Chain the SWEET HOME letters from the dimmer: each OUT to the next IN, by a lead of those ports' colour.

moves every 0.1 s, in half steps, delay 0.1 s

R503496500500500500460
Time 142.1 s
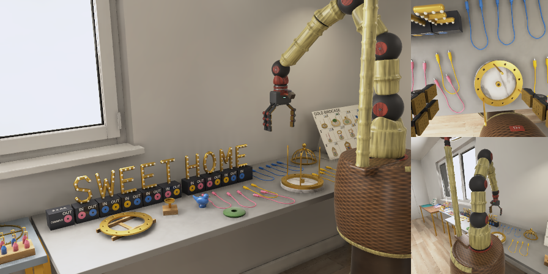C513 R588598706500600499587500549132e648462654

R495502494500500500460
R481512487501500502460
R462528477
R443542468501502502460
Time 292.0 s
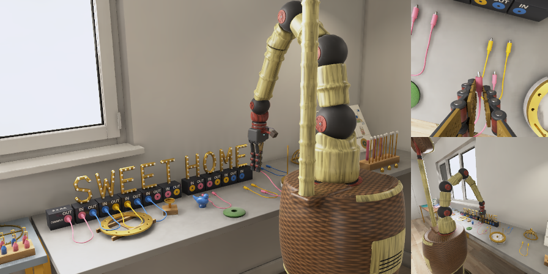C513 R557630675496600503569500573011e584477618

R488362570500530500500
R490362559499526498500
R493362546499520498500
R498364527500512500500
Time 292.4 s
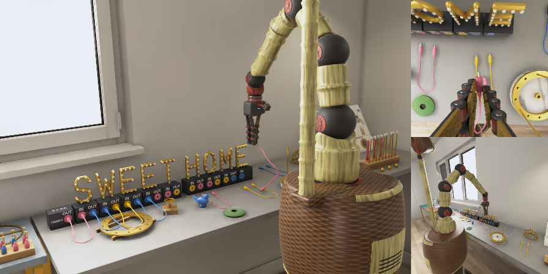C513 R554603688497600504581500558011e588469611

R500364513500506500500
R500362503
R494364499
R483372498
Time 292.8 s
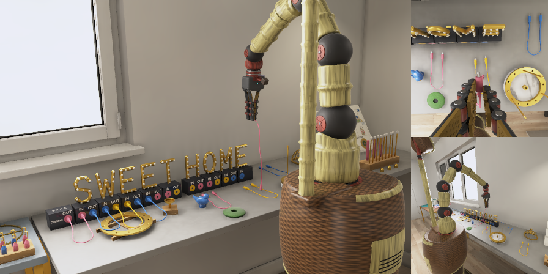C513 R553575690497600504584500555011e592462602

R472386494
R460410491
R450436488500502500500
R438464485
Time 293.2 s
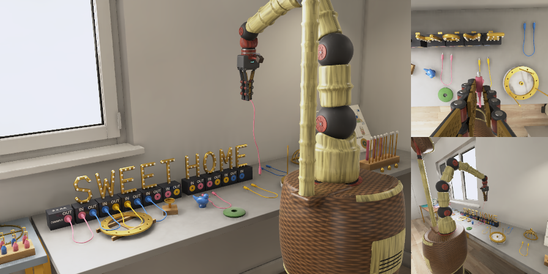C513 R547555689497600504584500555011e593459596

R427484481
R414494478
R405496475
R394498474
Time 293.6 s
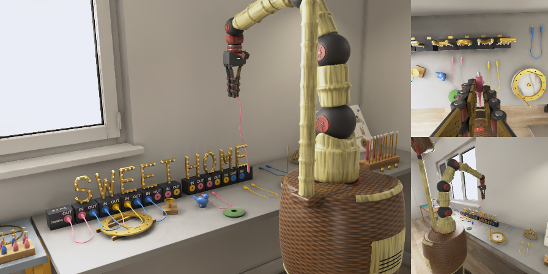C513 R531552685498600504584500554011e589460596

R384498471
R376498467
R373496467
R376498467
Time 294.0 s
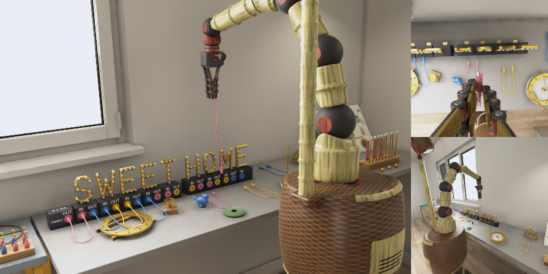C513 R506552679498600504584499554011e578463600

R384498471
R396496474
R409496477
R423500479
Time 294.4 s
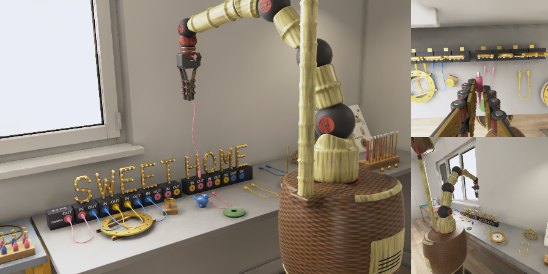C513 R483552674498600504584499554011e565469603

R433504481
R443520486
R453542488
R467570490
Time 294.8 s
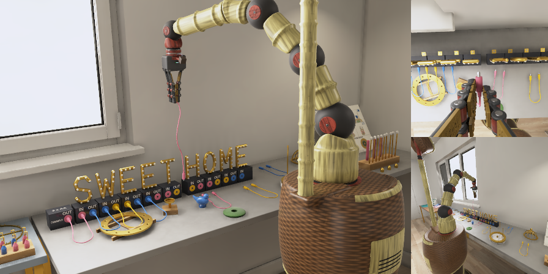C513 R468555670498600504584500554011e555474605

R478590492
R489610496
R499620496
R518618484
